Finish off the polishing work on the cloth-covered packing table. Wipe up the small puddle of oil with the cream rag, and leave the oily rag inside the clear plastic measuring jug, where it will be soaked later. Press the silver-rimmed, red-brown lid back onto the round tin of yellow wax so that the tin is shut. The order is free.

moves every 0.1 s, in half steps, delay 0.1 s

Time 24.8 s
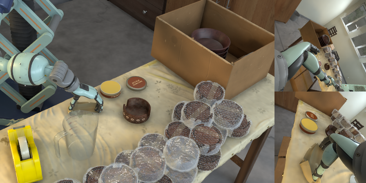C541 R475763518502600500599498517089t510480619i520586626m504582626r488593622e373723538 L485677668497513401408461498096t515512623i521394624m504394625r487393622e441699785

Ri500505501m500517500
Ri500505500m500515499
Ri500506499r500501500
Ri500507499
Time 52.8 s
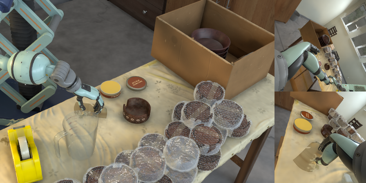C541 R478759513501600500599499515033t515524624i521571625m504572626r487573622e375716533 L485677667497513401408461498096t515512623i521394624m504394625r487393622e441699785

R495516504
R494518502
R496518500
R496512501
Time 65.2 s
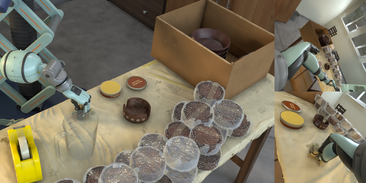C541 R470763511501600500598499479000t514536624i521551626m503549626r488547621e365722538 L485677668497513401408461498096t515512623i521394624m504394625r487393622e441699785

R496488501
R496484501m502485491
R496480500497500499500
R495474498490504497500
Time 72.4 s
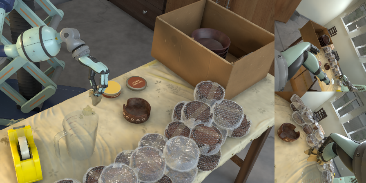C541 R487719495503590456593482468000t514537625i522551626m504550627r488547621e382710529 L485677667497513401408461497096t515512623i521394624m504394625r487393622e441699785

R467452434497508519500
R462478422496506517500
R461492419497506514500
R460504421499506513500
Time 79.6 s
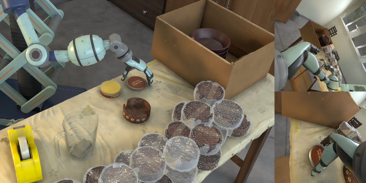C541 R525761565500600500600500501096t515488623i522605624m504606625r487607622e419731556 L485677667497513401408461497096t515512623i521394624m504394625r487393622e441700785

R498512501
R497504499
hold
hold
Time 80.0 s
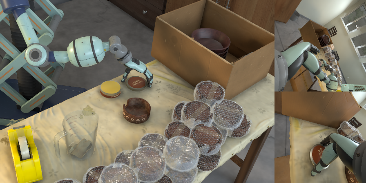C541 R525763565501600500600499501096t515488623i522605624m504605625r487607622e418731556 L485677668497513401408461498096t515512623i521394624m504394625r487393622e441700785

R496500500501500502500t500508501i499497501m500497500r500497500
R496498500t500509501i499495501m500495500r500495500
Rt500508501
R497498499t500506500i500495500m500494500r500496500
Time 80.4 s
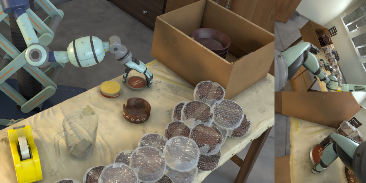C541 R525763565500600500600500501092t515495624i521601626m504603625r487603622e418731556 L485677667497513401408461497096t515512623i521394624m504394625r487393622e441700785

Rt500502500i501500500m500499500r500495500
Rt501518502i500491502m500495501r500495500
Rt501535500i499482503m500490501r500496500
Rt502548496i499473503m500485501r500494501
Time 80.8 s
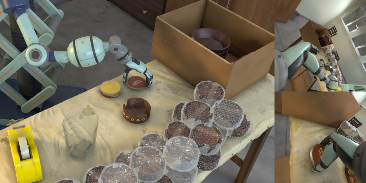C541 R525763565500600500600500501089t515497624i521600626m504602625r487599622e419731556 L485677667497513401408461498096t515512623i521394624m504394625r487393622e441700785

Rr501493501
R497494499t501545495i499473502m500484501
R496476500
R493456499t501546494
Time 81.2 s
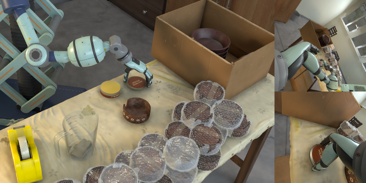C541 R525762565500600500600500501087t516499625i521599626m504601625r487598622e419731556 L485677667497513401408461498096t515512623i521394624m504394625r487393622e441700785

R481442490
R461440479
R434460464
R414484453
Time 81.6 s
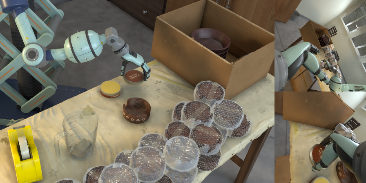C541 R519751562500600500600500501087t516499625i521599626m504601625r487598622e417728552 L485677668497512401408461498096t515512623i521394624m504394625r487393622e441700785

R409500450t500546495m501485500
R417508454
R436512463
R455512475
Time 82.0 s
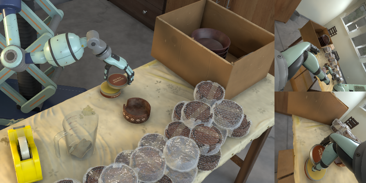C541 R502751552500600499600500501087t515499625i521599626m504601625r487598622e399727543 L485677667497513401408461498096t515512623i521394624m504394625r487393622e441700785

R475508486
hold
Rt499546494
hold
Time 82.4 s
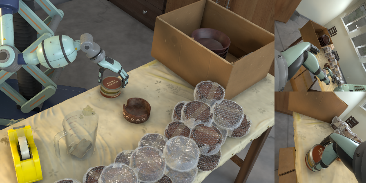C541 R498753550500600500600500501087t515499625i521599626m504601625r487598622e392726540 L485677667497513401408461498096t515512623i521394624m504394625r487393622e441700785

hold
R488504503500500494500
R482510503498500486500
R484514502500500485500
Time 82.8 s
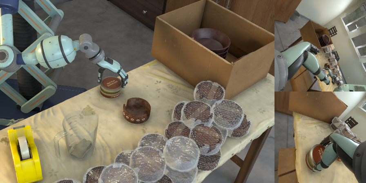C541 R497754550503600499600497501087t513498624i521598626m504601625r487598622e391727541 L485677667497513401408461498096t515512623i521394624m504394625r487393622e441700785

R489512500500500489500t502546495i498475502m501485500
R496508500500500494500
R503504501
R504502500501500502500
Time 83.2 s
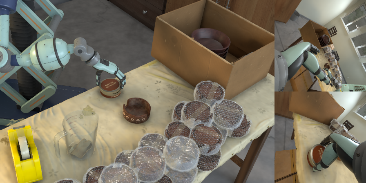C541 R496756550510599499599490501087t513498625i521599626m504601625r487598622e385729542 L485677667497513401408461498096t515512623i521394624m504394625r487393622e441700785

R502502499500500506500
R500502500499500513500t503546495
R500504500499502518500
hold
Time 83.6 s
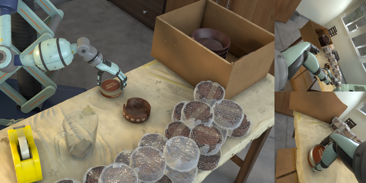C541 R497757550503600499600497501087t514498625i521599626m504601625r487598622e388728542 L485677667497513401408461497096t515512623i521394624m504394625r487393622e441700785

hold
hold
hold
R496504500
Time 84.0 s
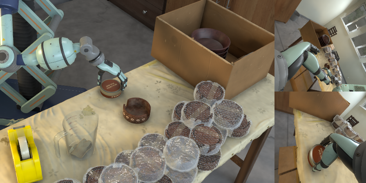C541 R497757550500600499600500500087t514498625i521599626m504601625r487598622e391728541 L485677667497513401408461498096t515512623i521394624m504394625r487393622e441700785

R496510500
R496512500
R496510500
R496514500
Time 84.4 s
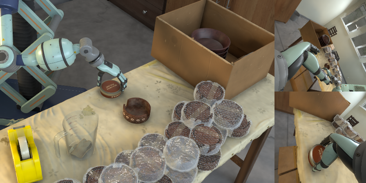C541 R497759550500600499600500500087t514498625i521599626m504601625r487598622e390728542 L485677668497513401408461498096t515512623i521394624m504394625r487393622e441700785

R496518500501500502500
R496522500
R496526500
hold
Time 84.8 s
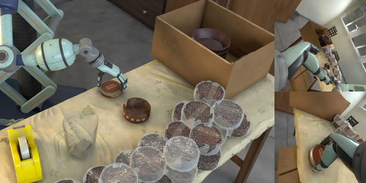C541 R497759550501600498600499501087t514498625i521599626m504601625r487598622e390728542 L485677668497512401408461498096t515512623i521394624m504394625r487393622e441700785

hold
R496514500
R494504500
R496494500
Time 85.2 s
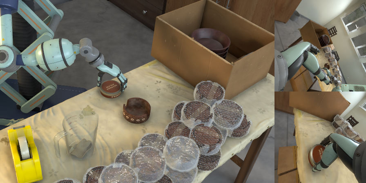C541 R497759550500600498600500501087t514498625i521599626m504601625r487598622e391728542 L485677668497512401408461498096t515512623i521394624m504394625r487393622e441700785

R496486500
R496486500
R496490500
hold
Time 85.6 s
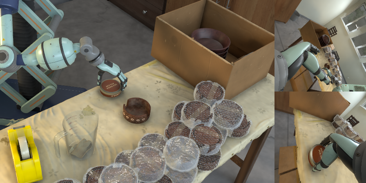C541 R496757550500600499600500501087t515498625i521599626m504601625r487598622e391728541 L485677667497513401408461498096t515512623i521394624m504394625r487393622e441700785

hold
hold
hold
hold
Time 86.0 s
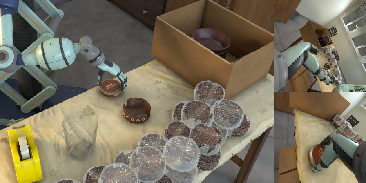C541 R496757550500600499600500501087t515498625i521599626m504601625r487598622e391728541 L485677667497513401408461498096t515512623i521394624m504394625r487393622e441700785

R497496499
R497496499
hold
hold
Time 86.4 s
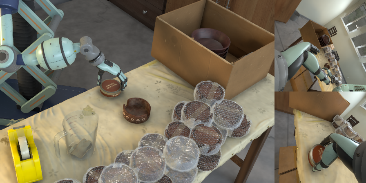C541 R497757550500600499600500501087t515498625i521599626m504601625r487598622e391727541 L485677667497513401408461498096t515512623i521394624m504394625r487393622e441700785

R496504500
R496508500e519512514
R496508500
hold
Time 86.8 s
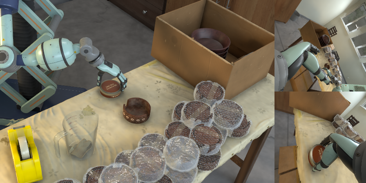C541 R496758550500600499600500501087t515498625i521599626m504601625r487598622e391728542 L485677667497513401408461498096t515512623i521394624m504394625r487393622e441700785

hold
hold
Rt495499500i501512496m500513498r499511498
Rt493487497i501517494m500518496r499515496
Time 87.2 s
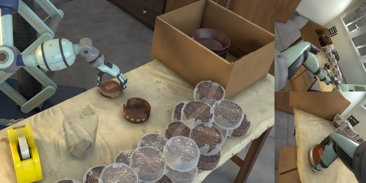C541 R496759550500600499600500501087t515498625i521599626m504601625r487598622e391729542 L485677667497513401408461498096t515512623i521394624m504394625r487393622e441700785

Rt493490498i502517494m500518496r499517495
Rt496486495i501513494m500513497r500512496
Rt499490495i500504498m500501501r500504500
Rt500494498i499500500m500496502r500499502
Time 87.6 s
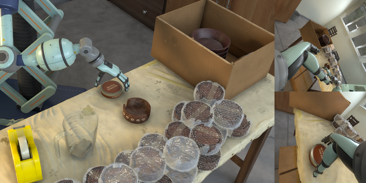C541 R496759550500600499600500501096t507487622i522617619m504622621r486617617e391729542 L485677667497513401408461498096t515512623i521394624m504394625r487393622e441700785

Rt501499500i500497502m500494503r500497502
hold
Rm500498501
hold
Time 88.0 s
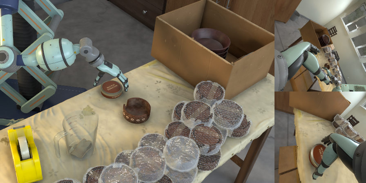C541 R496759550500600499600500501096t508483620i522615620m504616624r486614619e391729542 L485677667497513401408461498096t515512623i521394624m504394625r487393622e441700785

hold
R498476501
R498452501
R496436500498500494500
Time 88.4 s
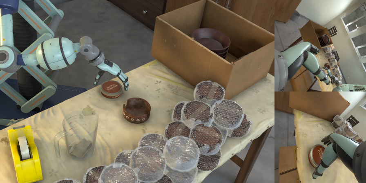C541 R497756550500600499600500501096t508484621i522615620m504615624r486614619e391728542 L485677667497513401408461498096t515512623i521394624m504394625r487393622e441700785

R494430500496500489500
R494424500489500478500
R493424503486500471500t500501500
R491426504485500467500
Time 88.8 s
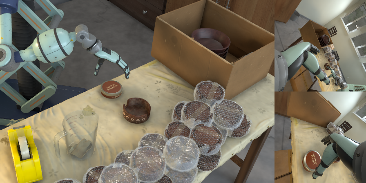C541 R496740550511599493599489501096t508484621i522615620m504615624r486614619e390725539 L485677667497513401408461498096t515512623i521394624m504394625r487393622e441700785

R492432501485500469500
R494448500490500474500
R494464502493500481500t500500501
R496482501
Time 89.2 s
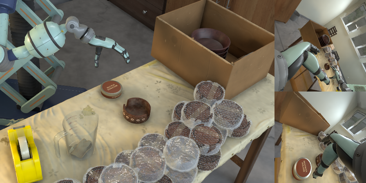C541 R496728550531594484595469503096t508485621i522615620m504615624r486614619e385725539 L485677667497513401408461498096t515512623i521394624m504394625r487393622e441700785

hold
Rt500499500
hold
hold
